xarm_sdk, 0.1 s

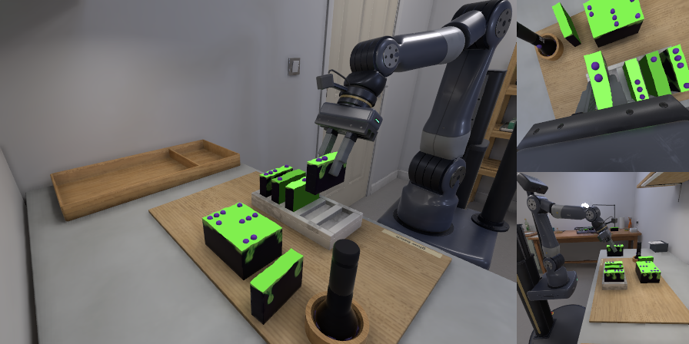R 477 -114 157, 50 -6 -86, -12 -99 0, 25. Base. Camera 906 122 354, -65 -65 -40, -70 71 -2
arm.set_servo_cartesian([476.8, -114.2, 156.8, 179.7, -30.2, -6.7])
arm.set_gripper_position(190)
base.move(0.0, 0.0, 0.0)

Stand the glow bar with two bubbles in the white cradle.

arm.set_servo_cartesian([468.8, -92.3, 121.7, 180.3, -29.8, -4.5])
arm.set_gripper_position(145)
base.move(-0.1, 0.0, 0.0)
